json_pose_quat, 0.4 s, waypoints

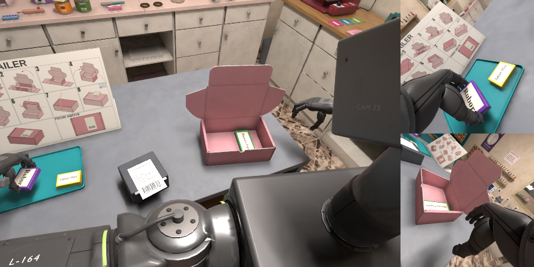R 463 -229 154, 13 12 -98, 72 67 17, 58, tips 13 4 105, 17 74 105, 4 74 105, -11 75 103, -23 76 92. L 376 641 79, 0 0 -100, -99 14 0, 66, tips 14 -1 105, 17 -80 106, 3 -79 105, -10 -78 102, -23 -77 90. Base. Camera -29 213 685, 65 -12 -75, -13 -99 5
{"right": {"position": [0.463, -0.229, 0.154], "rotation": [0.035, 0.398, 0.913, 0.080], "gripper": 0.058, "thumb": [0.013, 0.004, 0.105], "index": [0.017, 0.074, 0.105], "middle": [0.004, 0.074, 0.105], "ring": [-0.011, 0.075, 0.103], "little": [-0.023, 0.076, 0.092]}, "left": {"position": [0.376, 0.641, 0.079], "rotation": [0.000, -0.656, 0.755, 0.000], "gripper": 0.066, "thumb": [0.014, -0.001, 0.105], "index": [0.017, -0.080, 0.106], "middle": [0.003, -0.079, 0.105], "ring": [-0.010, -0.078, 0.102], "little": [-0.023, -0.077, 0.090]}, "base": [0.000, 0.000, 0.000]}

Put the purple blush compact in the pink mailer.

{"right": {"rotation": [0.035, 0.398, 0.913, 0.081], "gripper": 0.057, "thumb": [0.013, 0.004, 0.104]}, "left": {"position": [0.387, 0.556, 0.112], "rotation": [0.000, -0.579, 0.815, 0.001], "gripper": 0.051, "thumb": [0.011, -0.015, 0.105], "index": [0.017, -0.078, 0.107], "middle": [0.004, -0.070, 0.104], "ring": [-0.011, -0.073, 0.103]}}
